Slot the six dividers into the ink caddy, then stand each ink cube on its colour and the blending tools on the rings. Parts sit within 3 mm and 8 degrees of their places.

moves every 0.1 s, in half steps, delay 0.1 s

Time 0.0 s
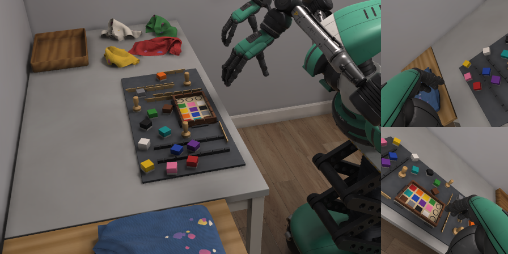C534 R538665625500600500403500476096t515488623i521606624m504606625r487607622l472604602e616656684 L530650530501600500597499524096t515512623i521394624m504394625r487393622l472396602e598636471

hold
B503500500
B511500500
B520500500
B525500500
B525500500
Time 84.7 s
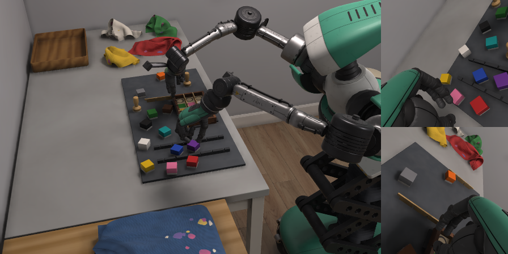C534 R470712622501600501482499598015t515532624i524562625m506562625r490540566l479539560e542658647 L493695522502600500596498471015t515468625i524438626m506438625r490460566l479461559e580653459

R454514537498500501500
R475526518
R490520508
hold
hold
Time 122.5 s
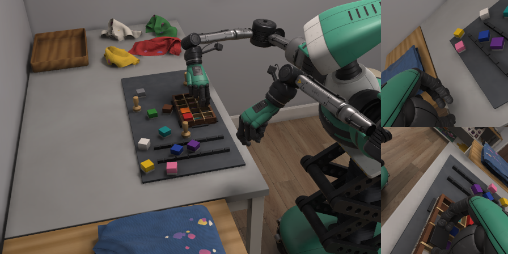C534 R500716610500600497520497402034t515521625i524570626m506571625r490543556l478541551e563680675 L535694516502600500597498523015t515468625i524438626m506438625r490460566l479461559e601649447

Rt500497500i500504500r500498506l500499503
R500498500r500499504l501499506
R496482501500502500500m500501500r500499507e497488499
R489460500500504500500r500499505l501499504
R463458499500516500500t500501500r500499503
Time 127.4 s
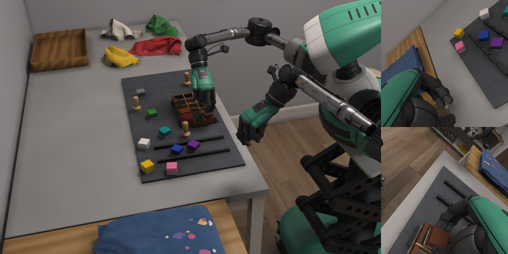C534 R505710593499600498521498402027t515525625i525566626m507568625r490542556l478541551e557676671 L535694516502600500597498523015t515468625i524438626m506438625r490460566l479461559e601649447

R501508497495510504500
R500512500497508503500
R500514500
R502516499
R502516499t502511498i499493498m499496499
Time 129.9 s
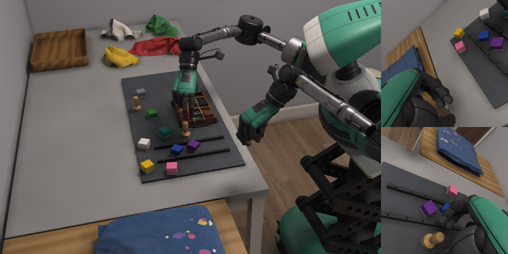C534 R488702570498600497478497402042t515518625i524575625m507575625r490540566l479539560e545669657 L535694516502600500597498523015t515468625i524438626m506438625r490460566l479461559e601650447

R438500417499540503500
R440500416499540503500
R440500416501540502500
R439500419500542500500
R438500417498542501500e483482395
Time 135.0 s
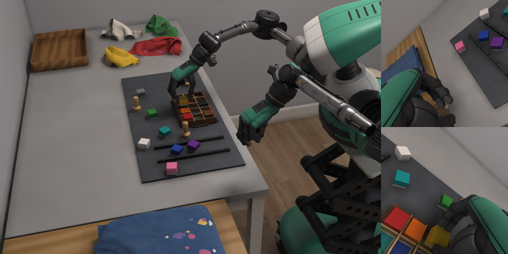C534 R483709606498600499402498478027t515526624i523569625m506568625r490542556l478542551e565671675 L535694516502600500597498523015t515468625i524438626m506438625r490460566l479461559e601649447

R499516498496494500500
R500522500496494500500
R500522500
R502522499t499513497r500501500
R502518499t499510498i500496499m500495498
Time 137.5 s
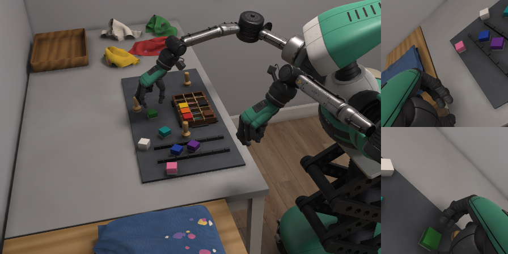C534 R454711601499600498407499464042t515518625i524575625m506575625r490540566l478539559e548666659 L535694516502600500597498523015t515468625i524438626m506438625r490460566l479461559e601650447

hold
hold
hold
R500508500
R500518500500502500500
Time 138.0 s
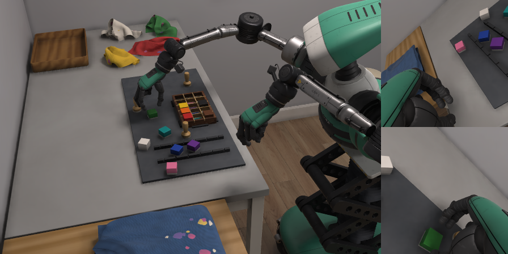C534 R453713601498600498407498464042t515518625i524575625m506575625r490540566l478539559e547667658 L535694516502600500597498523015t515468625i524438626m506438625r490460566l479461559e601650447

R502524499e501500502
R502522499t500504500i500497500m500497500
R502514499t500506500i500495500m500495500
R500512500i500495500m500495500
Rt500505500i500495500m500495500
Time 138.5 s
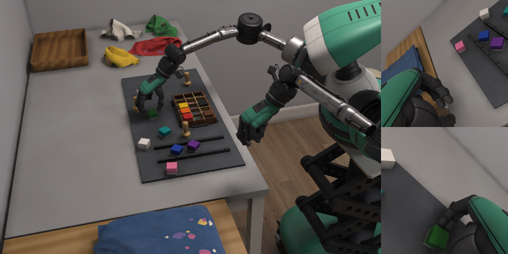C534 R454718601499600498406498465036t515521625i524573625m506573625r490540566l478539559e547668658 L535694516502600500597498523015t515468625i524438626m506438625r490460566l479461559e601650447

Rt500505500i500495500m500495500
Rt500502500i500495500m500495500
Rt500504499i500499500m500499500
R502496499t501509498i500498499m500498499r500500499l501500499
R503480501t501515496i499496498m500496497r500500497l501500497
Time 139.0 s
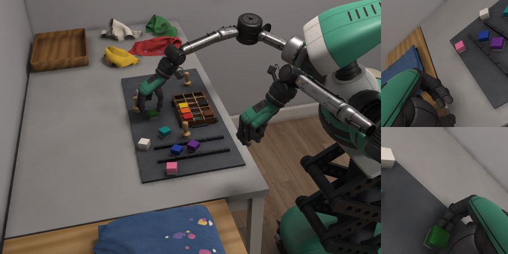C534 R453719601499600498406498465029t515524625i524568626m506568626r490540566l478539559e547668658 L535694516502600500597498523015t515468625i524438626m506438625r490460566l479461559e601650447

R508460505500502500500i499494498m500494497
R525444514500504500500t501513497i499492499m500493498r500500497l501500497
R546442525500508500500r500500497l501500498
R569460535500510500500l500500498
R583482543500512500500t501513497i499493498r500500497l500500498e564512561
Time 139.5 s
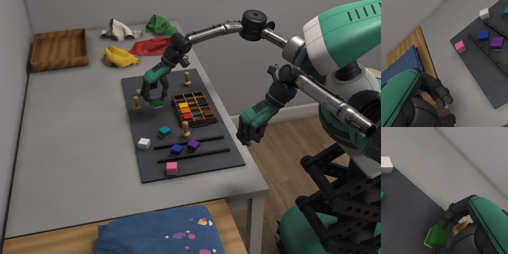C534 R460708605498600498405498469027t515526624i524568626m507568625r491540561l480539555e551666662 L535694516502600500597498523015t515468625i524438626m506438625r490460566l479461559e601650447

R586496546500512500500e568520560
R580502542499510498500r500501497l500501498
R559510531501508497500
R537516518501506497500
R517512506r499501499l500501499
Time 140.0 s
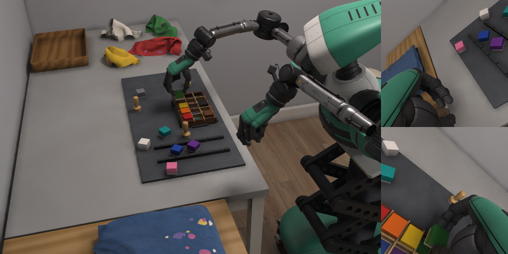C534 R479708615497600499403497478027t515526624i524568625m507568625r491541557l479540552e566672676 L535694516502600500597498523015t515468625i524438626m506438625r490460566l479461559e601650447

hold
hold
Rr500501499l500501499
R501500502
R501508502
R501516502498502501500
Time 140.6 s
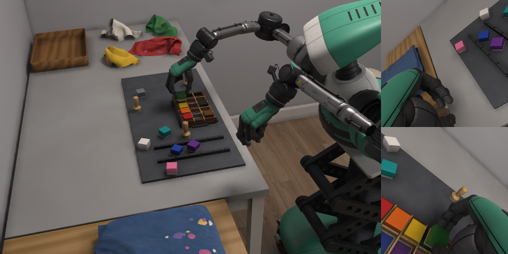C534 R481709615498600499402498478027t515526624i524568625m507568625r490542556l478542551e568673677 L535694516502600500597498523015t515468625i524438626m506438625r490460566l479461559e601650447

R500520500
R500520500
R500520500
R500520500t501510498i500495499m499495498r500501500
R500516500t500503500i500498500m500498500
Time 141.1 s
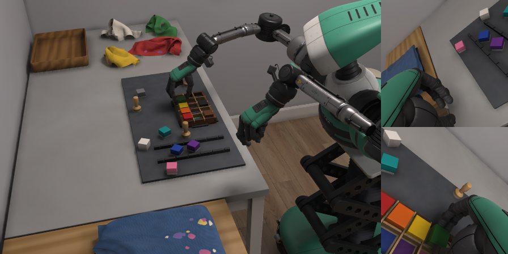C534 R481714615498600498402498479027t515526624i524568625m507568625r490542556l478542551e569675678 L535694516502600500597498523015t515468625i524438626m506438625r490460566l479461559e601650447

R500510500t500499500i500501500m500501500r500499500
Rt500499500m500502500r500499500
Rt500499500i500502500m500502500
Rt500498500i500503500m500503500
Rt500495500i500506500m500505500r500500501l500499501
Rr500498503
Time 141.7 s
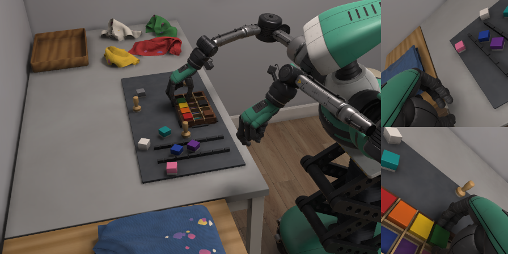C534 R480716615498600498402498479032t515523625i524571626m506571626r490542556l478542551e569676678 L535694516502600500597498523015t515468625i524438626m506438625r490460566l479461559e601650447

Rr500499506l501498505
Rr500499504l501499504
R500496500r500500503l501498504
R499480503r500500502l501498503
R491462505r500500502l500499503
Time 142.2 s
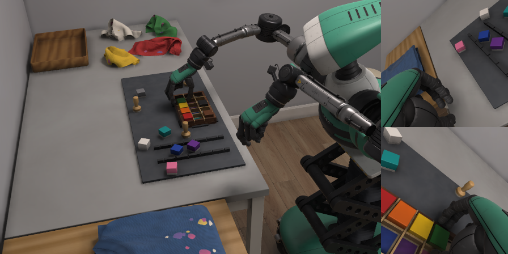C534 R480716615498600498402498479041t515519625i524576626m506575626r490540562l479539556e569676678 L535694516502600500597498523015t515468625i524438626m506438625r490460566l479461559e601650447

R464462523500496500500r500500502
R434474540500492500500r500500502
R415488552500492500500r500500502l500501501
R408498557500492500500e460476468
R406500558502492499500
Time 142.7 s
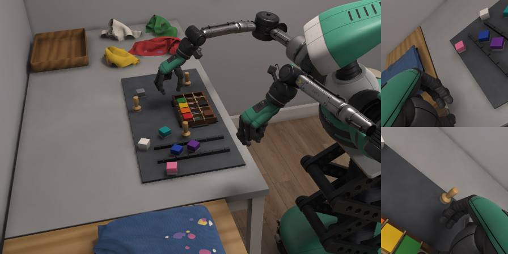C534 R468709623498600498403498475042t515519625i524576626m506575626r490540565l479539559e564672675 L535694516502600500597498523015t515468625i524438626m506438625r490460566l479461559e601650447

R406496558503492501500
R409498554501492502500
R417502551501492502500
R440514538501494502500
R465526520
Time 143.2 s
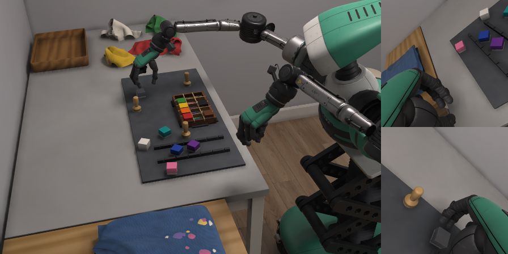C534 R444709637499600498405499468042t515519625i524576626m506575626r490540566l479539559e549669662 L535694516502600500597498523015t515468625i524438626m506438625r490460566l479461559e601650447

R484522508
R495508504
hold
hold
R500508500
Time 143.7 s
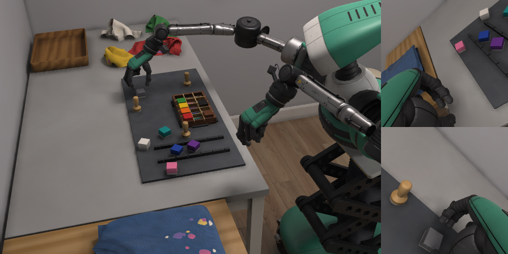C534 R439713640499600498406498467042t515519625i524576626m506575626r490540566l479539559e545671658 L535694516502600500597498523015t515468625i524438626m506438625r490460566l479461559e601650447

R498518501500502500500
R498524501
R500522500t500504500i500496500m500497500
R500516500t500506500i500494500m500495500
R500510500t500506500i500494500m500495500
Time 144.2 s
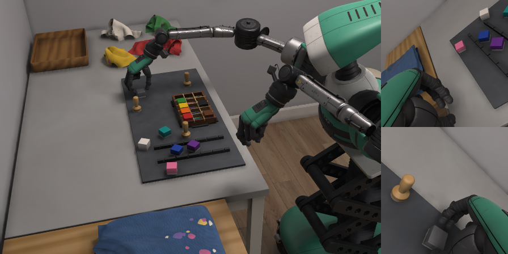C534 R439718640499600498405498468038t515520625i524573626m506574626r490540566l479539559e545673658 L535694516502600500597498523015t515468625i524438626m506438625r490460566l479461559e601650447

Rt500506500i500494500m500494500
Rt500505500i500494500m500494500
Rt500502499i500498499m500499499
Rt501507498i499497499m500498499
Rt501513497i499495499m500496498r500500497l501500497
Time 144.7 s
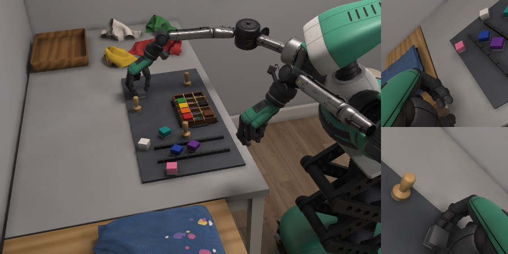C534 R439719640499600498405498468029t515524625i524568626m506569626r490540566l479539559e545673658 L535694516502600500597498523015t515468625i524438626m506438625r490460566l479461559e601650447

Rt502515496i499494498m500494498
R502488499t501513497i499493498r500500497
R504470499t501513497i499492498m499493498r500500497l500500498
R514450492l500500498e509474507
R535440480500502500500r500500497l500501498
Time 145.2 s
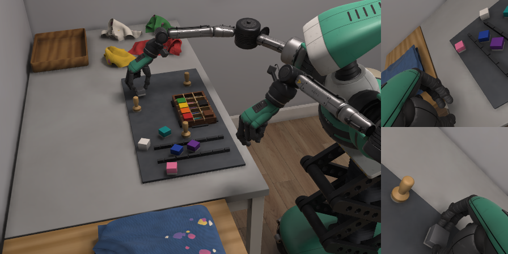C534 R439715640499600498405498468027t515526624i524568625m506569625r491540561l479539556e545672658 L535694516502600500597498523015t515468625i524438626m506438625r490460566l479461559e601650447

R558450467500504500500
R575472456500504500500t501514497r500501497l500501498
R584492451500504500500
R587500447499504498500
R588500445499504498500r499501498l500501498
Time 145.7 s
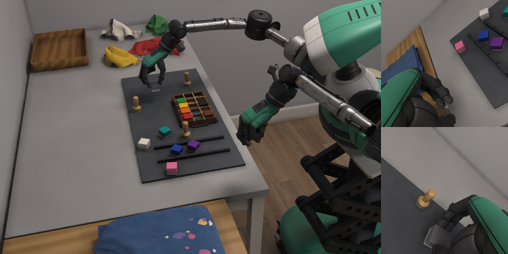C534 R457707630498600499404497471027t515526625i524568625m506568625r491541558l479541553e557669669 L535694516502600500597498523015t515468625i524438626m506438625r490460566l479461559e601650447

R590500444499504498500
R590498444500504500500
R589498447499504498500r500502499
R589500447499504498500
R588500445499504498500
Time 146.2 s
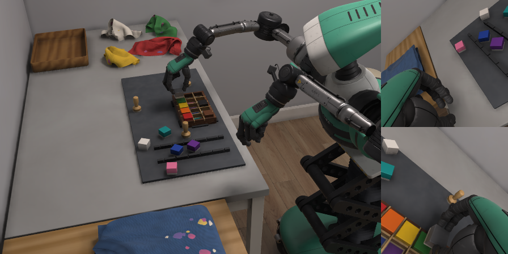C534 R478707617498600499403497474027t515526625i524568625m506568625r490542556l478542551e567673677 L535694516502600500597498523015t515468625i524438626m506438625r490460566l479461559e601650447

R584498446
R581498449501504497500
R568504459
R547512471
R526514484499500498500
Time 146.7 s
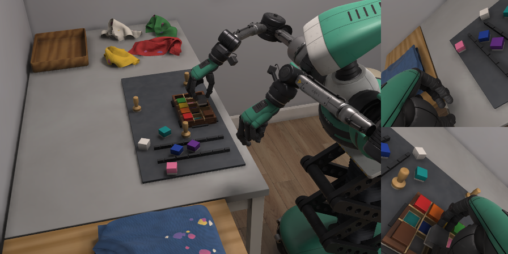C534 R501707603498600499403498478027t515526625i524568625m506568625r490543555l478542551e571676679 L535694516502600500597498523015t515468625i524438626m506438625r490460566l479461559e601650447

hold
hold
hold
R500508500500502500500
R502518499
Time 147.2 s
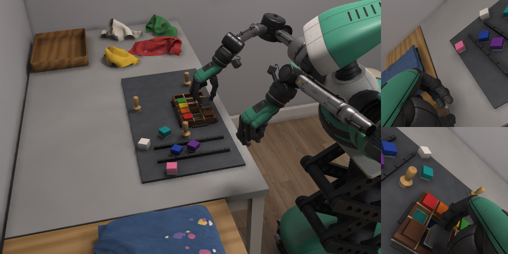C534 R503709602499600499402498478027t515526625i524568625m506568625r490543555l478542551e571676679 L535694516502600500597498523015t515468625i524438626m506438625r490460566l479461559e601650447

R502522499498502501500
R499522498
R500522500500500500500
R500520500t501510498i500494499m500495499
R500514500t500504500i500498500m500498500
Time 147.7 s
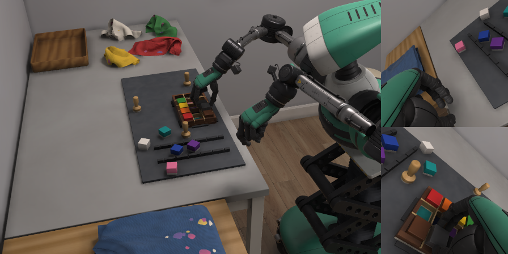C534 R503715601499600499402498479027t515526625i524568625m506568625r490543555l478542551e572677680 L535694516502600500597498523015t515468625i524438626m506438625r490460566l479461559e601650447

R500508500t500499500i500501500m500501500
R500504500t500499500
Rt500499500i500502500m500502500
Rt500498500i500503500m500503500
Rt500494500i500506500m500506500r500499501l500499501
Rr500499502l501497503
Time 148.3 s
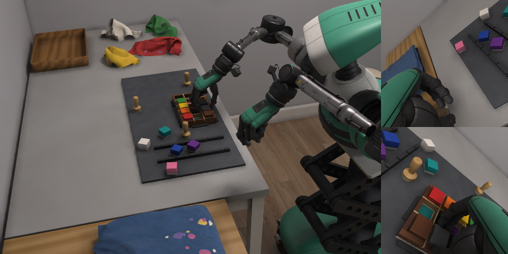C534 R503716601498600499402498479032t514523625i524570626m506571626r490543555l478542551e572678680 L535694516502600500597498523015t515468625i524438626m506438625r490460566l479461559e601650447

Rm500503500r500498506l501498505
Rr500499504
R500494500r500499507
R499474498t501500500l500500502
R490456491500504500500r500499504
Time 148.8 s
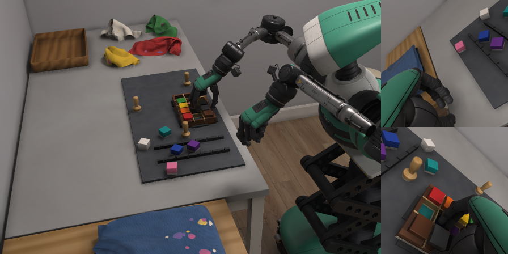C534 R503716601499600499402498479043t514518625i524575626m506576626r490541562l479539556e572678680 L535694516502600500597498523015t515468625i524438626m506438625r490460566l479461559e601650447

R467454470500512500500l500500502e454454469
R443464447500518500500e430434448
R425480434500522500500l500500502
R419494428500524500500
R416498425501524502500
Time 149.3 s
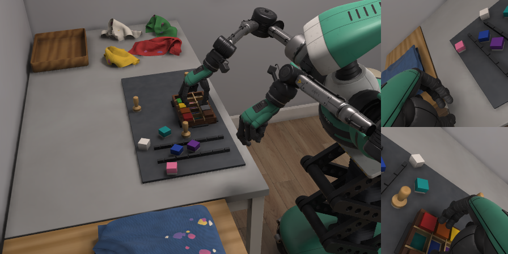C534 R494707594499600498401499488043t515518625i524575626m506576626r490540566l478539558e559666669 L535694516502600500597498523015t515468625i524438626m506438625r490460566l479461559e601650447

R417498425501524502500e429462399
R417498425501524502500e437470393
R418498427499524503500e444482389
R416500427499526503500e451494384
R416500427499526503500e460502378
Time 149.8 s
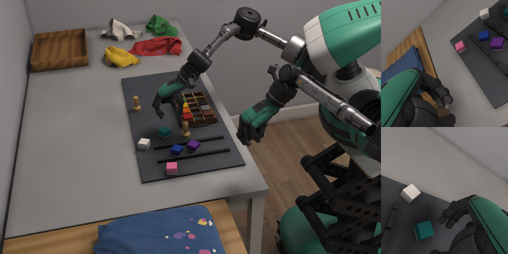C534 R470707572500600499401500512043t515518625i524575626m506576626r490540566l478539559e540657642 L535694516502600500597498523015t515468625i524438626m506438625r490460566l479461559e601650447

R421502428499524503500
R431512437501520502500
R454524458501514502500
R478534481
R492526497
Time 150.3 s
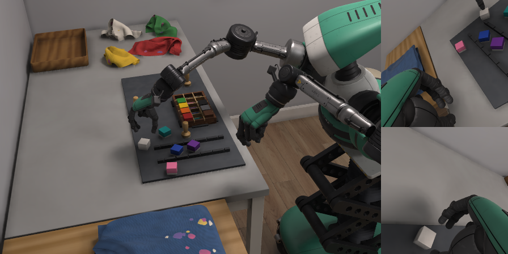C534 R451710555500600499405501531043t515518625i524575626m506576626r490540566l478539559e532661612 L535694516502600500597498523015t515468625i524438626m506438625r490460566l479461559e601650447

hold
hold
hold
R500508500500498500500
R500518500
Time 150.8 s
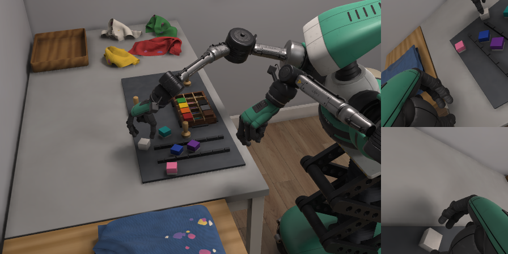C534 R450713555499600499405500532043t515518625i524575626m506576626r490540566l478539559e532663611 L535694516502600500597498523015t515468625i524438626m506438625r490460566l479461559e601650447

R500524500499498498500
R500522500t500505500i500496500m500497500
R500518500t500507500i500494500m500494500
R501512502i500494500
Rt500506500i500494500m500494500
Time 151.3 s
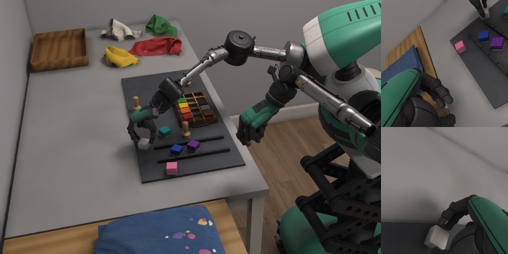C534 R450719554500600499405501531033t515523625i524571626m506572626r490540566l478539559e531666611 L535694516502600500597498523015t515468625i524438626m506438625r490460566l479461559e601650447

R500500500t500506500i500494500m500494500
Rt500502499i500498499m500499499
Rt500507498i499497499m500498499
Rt501513497i499495499m500496498r500500497l501500497
Rt501515496i499493498m500494498
R501486502r500500497e504488500
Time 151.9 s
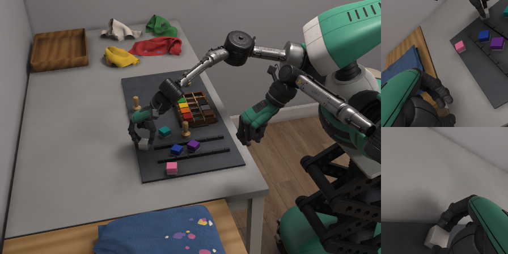C534 R450719554500600499405501531028t515525625i524568626m506569626r490540565l479539559e531666611 L535694516502600500597498523015t515468625i524438626m506438625r490460566l479461559e601650447

R503466503i499492498m500493498r500500497l501501498
R513448517499496503500r500500497l501501498
R530444540500490500500r500500497l500500498
R544452564500486500500t502514497r500500497l500500498
R558474578500482500500e531476619
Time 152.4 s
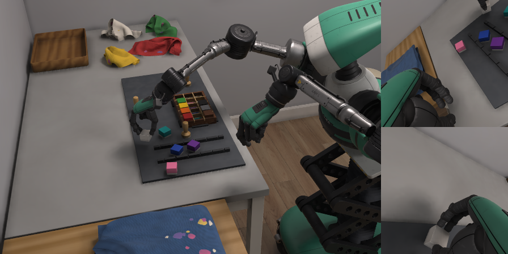C534 R453710558499600499404500528027t515526624i524568625m506568625r491540560l479540555e533661618 L535694516502600500597498523015t515468625i524438626m506438625r490460566l479461559e601650447

R565494586499480498500r500501498l500501498e540488626
R568500587499478498500
R566502588501480497500
R566500588502480499500r499501499l500501499
R569500589501478497500
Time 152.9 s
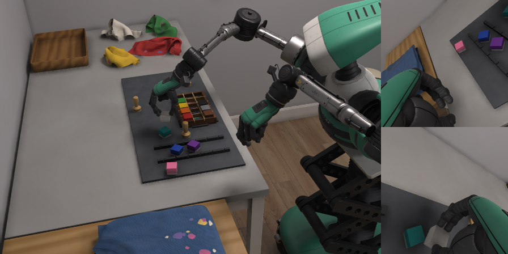C534 R469707580498600499401499510027t515526625i524568625m506568625r491541558l479541552e543659649 L535694516502600500597498523015t515468625i524438626m506438625r490460566l479461559e601650447

R569502589499478498500e576536597
R566500588499478498500r500501499
R566500588501478497500
R565500586501480497500
R564502583502480499500
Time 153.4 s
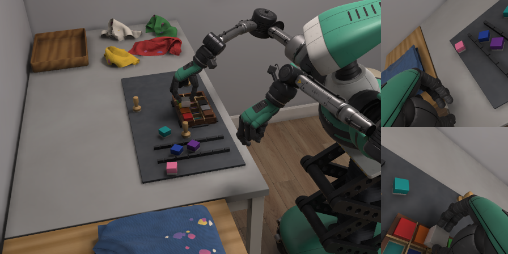C534 R487706603498600499400498491027t515526625i524568625m506568625r490542556l478542551e563670674 L535694516502600500597498523015t515468625i524438626m506438625r490460566l479461559e601650447

R553506570500484500500
R537512550499488498500
R522512528501492497500
R508506510
hold
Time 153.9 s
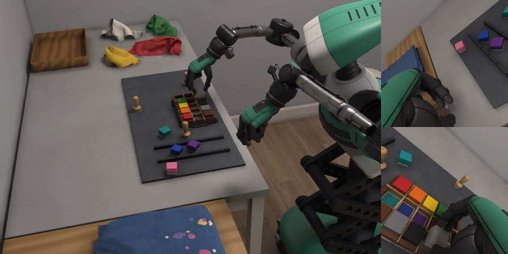C534 R499708619498600499402498478027t515526625i524568625m506568625r490542556l478542551e581683683 L535694516502600500597498523015t515468625i524438626m506438625r490460566l479461559e601650447

R500500500
hold
hold
R498508501498500501500
R499516503496500500500
R499520503
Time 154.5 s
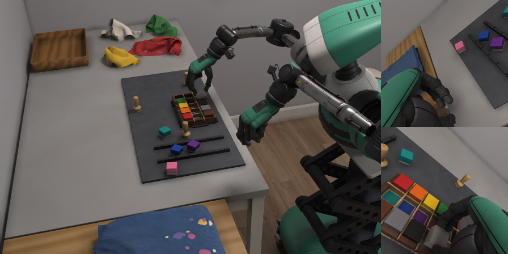C534 R499709619498600499402498478027t515526625i524568625m506568625r490542556l478542551e581684683 L535694516502600500597498523015t515468625i524438626m506438625r490460566l479461559e601650447

R500522500
R500522500
R500520500t501511498i499494499m500495499r500501500
R500516500t500504500i500498500m500498500
R500510500t500499500i500501500m500501500r500499500
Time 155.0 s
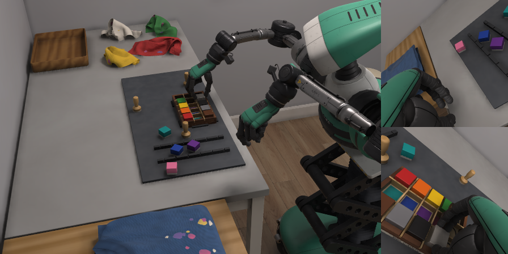C534 R498715619499600497402498478027t515526625i524568625m506568625r490542556l478542551e583685684 L535694516502600500597498523015t515468625i524438626m506438625r490460566l479461559e601650447

Rt500499500i500501500m500501500r500499500
Rt500498500i500502500m500502500
R500502500t500498500i500502500m500503500
Rt500494500i500505500m500505500r500500501l500499501
Rt500493499i500505499r500499502l500499504
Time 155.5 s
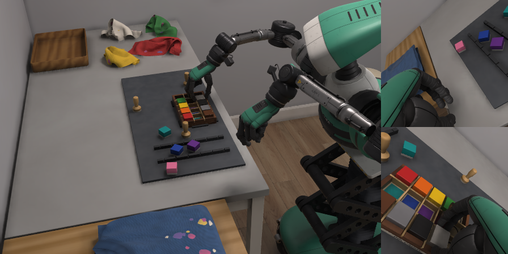C534 R498716619499600497402498478031t515524625i524570626m507570626r490542556l478542551e583685684 L535694516502600500597498523015t515468625i524438626m506438625r490460566l479461559e601650447

Rr500499506l500499503
Ri500502500r500499504l501499506
R502492499t500501500r500500503
R501472497r500500502l501499504
R498452490501498502500r500500502
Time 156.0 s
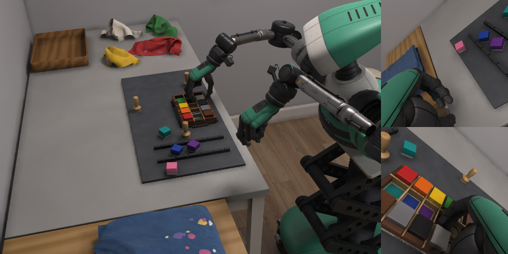C534 R498716619499600497402498478043t515517624i524576625m507575626r490540562l479540558e583685684 L535694516502600500597498523015t515468625i524438626m506438625r490460566l479461559e601650447

R491440467501488502500r500500502
R483440440500478500500r500500502
R476460415502470499500r500500502
R472484399502466499500e434440461
R471496391500464500500
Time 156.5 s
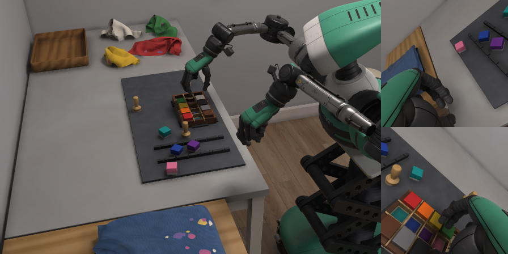C534 R495703608499600498406498465042t515518624i524576625m507575626r490540565l479539559e572677680 L535694516502600500597498523015t515468625i524438626m506438625r490460566l479461559e601650447

R471498391499464503500
R471502391501464502500
R469502392500464500500e434464433
R469500392500462500500e435470426
R471500391499462503500e440478422
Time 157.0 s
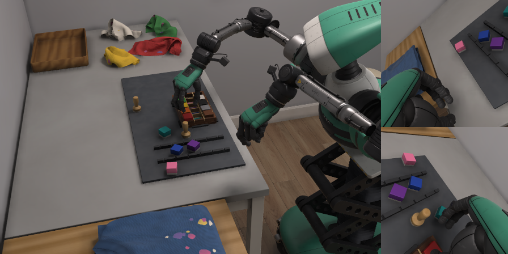C534 R488703582499600499421499439042t515518624i524576625m507575626r490540566l479539559e554664665 L535694516502600500597498523015t515468625i524438626m506438625r490460566l479461559e601649447

R471500391499464503500e442486415
R470506394500464500500e445500414
R471520402498466501500e451512416
R477538419499472503500
R486548452499484503500
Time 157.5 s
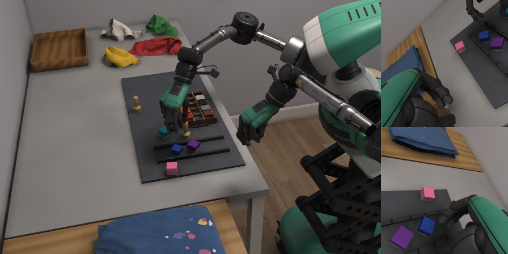C534 R480704551500600498448499414042t515518624i524576625m507575626r490540566l479539559e539661642 L535694516502600500597498523015t515468625i524438626m506438625r490460566l479461559e601649447

R493544481
R497528499
R501510502500500500500
hold
hold
